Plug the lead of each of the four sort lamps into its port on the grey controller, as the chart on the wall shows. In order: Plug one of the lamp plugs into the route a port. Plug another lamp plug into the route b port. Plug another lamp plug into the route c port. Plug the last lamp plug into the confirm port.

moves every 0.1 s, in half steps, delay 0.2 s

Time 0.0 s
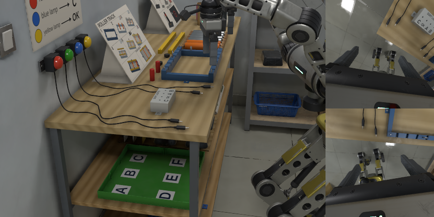C525 R563607661500600500493500600110e611577710 L535603561500600500494500600110e599575543

hold
B503500495
B510500481
B520499463
R497502502 L497502502 B528499448
R498502504 B532498440
R501500502 L500500503 B533498438
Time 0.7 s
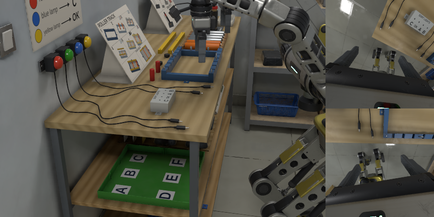C525 R562607668500600500501500600110e612577712 L525603570500600500501500600110e591575546

B530498443
B524499454
B516500470
B506500487
R500498497 L501500494
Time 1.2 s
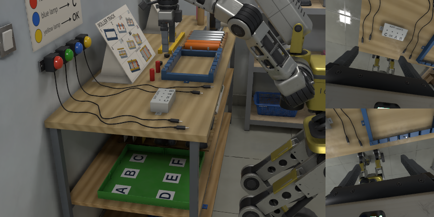C525 R559607687500600500522500598110e618577719 L503603598500600500522500598110e561575562

R500498497 L502498496
hold
hold
hold
hold
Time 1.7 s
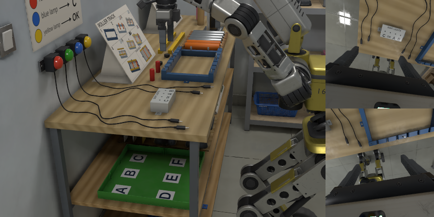C525 R559607687500600500523500597110e619577719 L502603599500600500523500597110e559575563

hold
R500496500 L500502500
R500490500e500490500 Le501488492
R500482500e500480500 Le502478486
R500476500e501474502 Le502472483
R500470500e500470500 Le502470483
R500466500e500466500 Le502466483
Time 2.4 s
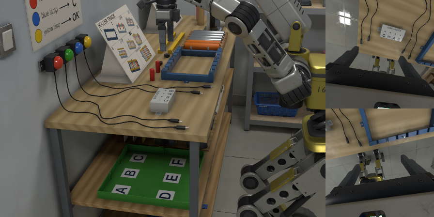C525 R559605687500600500523500597110e619574719 L502603599500600500523500597110e559572562

R500462500e500462500 Le499464483
R500462500e500460500 Le499462483
R500462500e500460500 Le499462486
R500464500e500464500 Le497466487
R500466500e500466500 Le497470490
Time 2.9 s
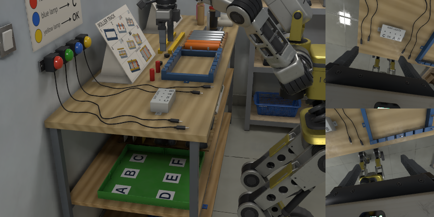C525 R559596687500600500523500597110e619564719 L502603599500600500523500597110e559563558

R500472500e500470500 Le498474491
R500476500e500476500 L500498500e498478494
R500482500e500484500 Le499484496
R500490500e500490500
hold
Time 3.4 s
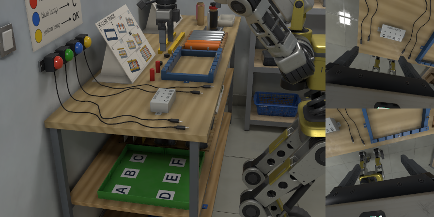C525 R559586687500600500523500597110e619556719 L502603599500600500523500597110e558555555

hold
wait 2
L500500503
L499502506503496500500
L498504514507492499500
R500500500 L500506523512490499500
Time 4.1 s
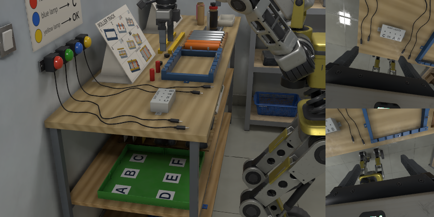C525 R559585687500600500523500597110e619554719 L502603599500600500523500597110e558554555

L501508530516486498500
L500510538520480497500
L500510546525474496500
L501508553529470492500e496504495
L500506558533466490500
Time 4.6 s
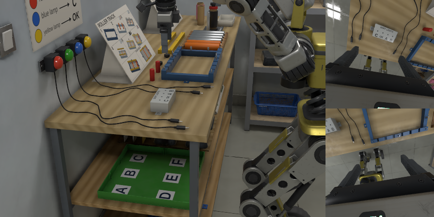C525 R559585687500600500523500597110e619554719 L502605607501599513511487599110e557555554

L499504564535462486500
L499498567538456480500
L496492569541450475500
L494486571544446468500
L491480570544444463500e492510493
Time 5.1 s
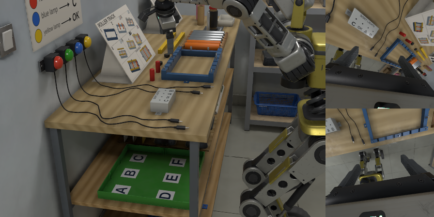C525 R559585687500600500523500597110e619554719 L502607623503590543473459587110e555558552

L486474567547440456500
L480468562548436447500
L469464552550432441500
L462466542551432432500
L455468530552432426500
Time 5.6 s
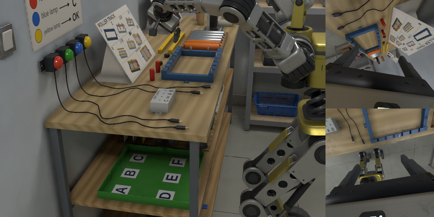C525 R559585687500600500523500597110e619555719 L499601642498563577418455535110e552561550

L447474516554430420500
L440480504555430414500
L434492491554430410500
L433508476556430406500
L433526463557428404500
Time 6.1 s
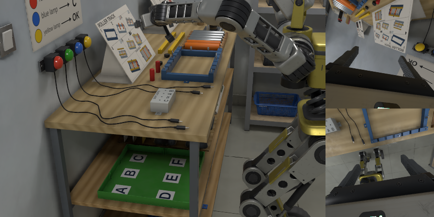C525 R559585687500600500523500597110e619555719 L485593649473530592410526465110e548566546

L436544451556428403500
L444560442556426403500e489524483
L450574430557420404500e490524485
L457584419554414410500e489524489
L465588410544414420500e489524493
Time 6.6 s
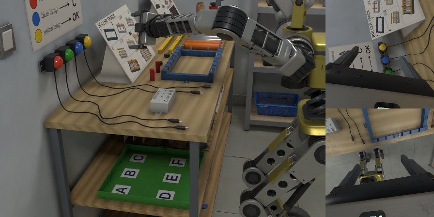C525 R559585687500600500523500597110e619554719 L468602638438527573502594467110e545572542

L474582409533416431500e488524497
L483576407522420440500e487522503
L497572411514426443500e487522505
L514568418508432445500e487524505
L530564425505438448500e488522504
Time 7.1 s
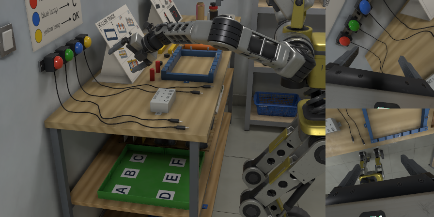C525 R559585687500600500523500597110e619554719 L459623617424555535565570529110e542579540

L545556434503442449500e489520506
L555548444501448449500e489520506
L560540453498454448500e489520509
L562530462497460451500e489520509
L563520471496468452500e491522507
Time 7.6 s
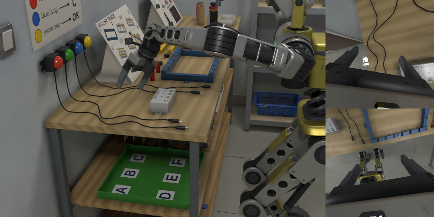C525 R559585687500600500523500597110e619555719 L469641595456590497558530576110e539585541

L563512473495472455500
L560506479495476458500
L556500484498482461500
L550494489497486464500e495518504
L545492490497488467500
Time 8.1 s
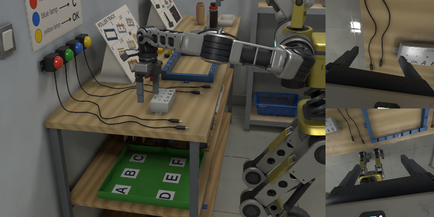C525 R559585687500600500523500597110e619554719 L486647586502599487540511591110e537590543

L539490492498490471500
L532490493499492476500
L526490495498494481500
L520492497499496486500
L513494497499498488500
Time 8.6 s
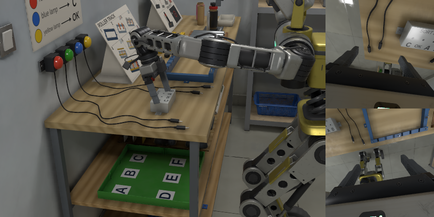C525 R559585687500600500523500597110e619554719 L498644583532594487532502595110e536593544

L506496498499498493500
hold
hold
L504512499500500500460
L506526498500500500460
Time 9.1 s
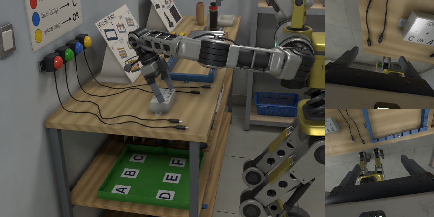C525 R559585687500600500523500597110e619554719 L501643583540591487530500596110e535594544

L510542497500500500460e501508489
L513554495500500500460e502510486
L513560495500500500464e502520483
L513560495e502524483
L513552497e501518489
